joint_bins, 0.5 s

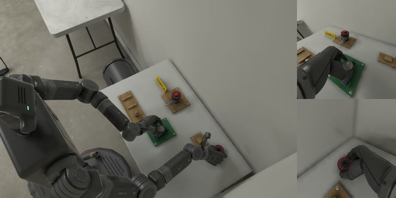R joints 35 22 -24 49 -12 -42 111, 654 -395 15, 59 19 -79, 31 -95 0, 35, tips 15 11 124, 15 79 125, 6 43 74, -10 40 66, -22 39 59. L joints 46 -1 -88 79 -4 -83 141, 472 -120 60, 40 -44 -81, -74 -67 0, 21, tips 15 -21 124, 15 -69 126, 7 -44 66, -10 -42 59, -22 -41 54. Torso joints 377. Base. Camera 150 -488 1303, 27 39 -88, 81 -59 -2

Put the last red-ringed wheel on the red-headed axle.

121 135 127 158 140 107 120 47 128 138 127 129 118 126 128 128 124 128 128 124 129 129 125 128 128 128 128 128 128 128 56 128 134 129 127 122 129 128 128 128 128 128 128 128 128 128 128 128 128 128
